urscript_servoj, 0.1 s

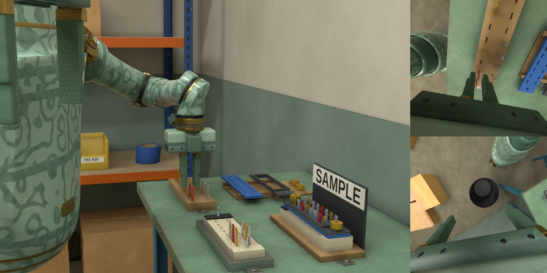R joints 19 136 -15 106 162 -94 29, 341 -482 337, 0 0 -100, 0 100 0, 110. L joints 39 66 -45 136 108 -120 33, 330 283 60, 0 0 -100, 92 39 0, 16. Torso joints 322. Base. Camera 528 -878 384, -14 97 -18, 99 14 1
servoj([0.3250, 2.3714, -0.2686, 1.8527, 2.8284, -1.6461, 0.5055]) # right
rq_move(0) # right
servoj([0.6753, 1.1449, -0.7913, 2.3663, 1.8846, -2.0882, 0.5832]) # left
rq_move(219) # left
set_torso([0.322])
set_base([0.000, 0.000, 0.0000])

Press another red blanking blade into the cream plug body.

servoj([0.6453, 1.1371, -0.7937, 2.3544, 1.8377, -2.0661, 0.5612]) # left
set_base([0.000, 0.000, 0.0002])
